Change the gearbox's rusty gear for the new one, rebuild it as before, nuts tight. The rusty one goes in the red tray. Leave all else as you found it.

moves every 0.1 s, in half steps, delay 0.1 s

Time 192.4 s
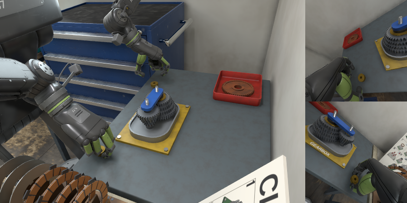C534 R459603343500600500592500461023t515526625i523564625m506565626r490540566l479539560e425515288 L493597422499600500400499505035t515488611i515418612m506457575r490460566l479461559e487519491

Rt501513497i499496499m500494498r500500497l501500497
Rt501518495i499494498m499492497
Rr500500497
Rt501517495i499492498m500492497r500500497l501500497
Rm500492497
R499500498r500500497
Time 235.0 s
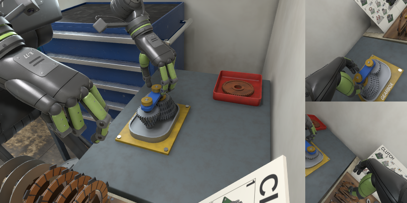C534 R467559312500600500597500477044t515517625i524576626m506576625r490540566l478539560e384489272 L498579375499600499421499561040t516481624i524426625m506426625r490459562l479460555e500501460

L498498501502406499500r500500502l500500503
L496500502502440499500t499500500r500500502l500500502
Ll500500501
L500498504502496499500r500501501l500501501
Lr500501501
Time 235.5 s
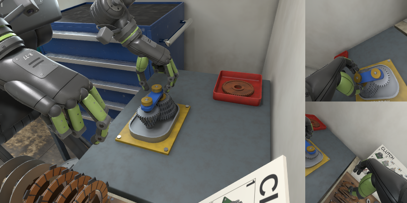C534 R467559312500600500597500477044t515517625i524576626m506576625r490540566l478539560e384489272 L498579374500600499401500511040t515481624i524426625m506426625r490459565l478460558e500507446

hold
L498498501l501500500
hold
hold
Lt500494500i500506500m500506500
Lt500488500i500512500m500512500
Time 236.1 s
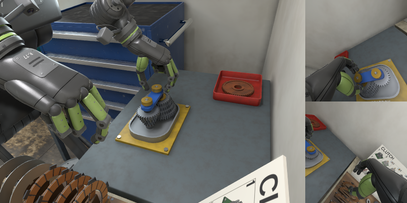C534 R467559312500600500597500477044t515517625i524576626m506576625r490540566l478539560e384489272 L498579374500600500401500511040t515481624i524426625m506426625r490460566l479461559e500507445

Lt500488500i500511500m500511500
L497496504t500496499i499502499m500502499
Lt501488496i499503498m500504497r500499498l500500499
L499498503t502479493i498509497m500509495r500500497l500500497
Lt502475491i498512496m499512495
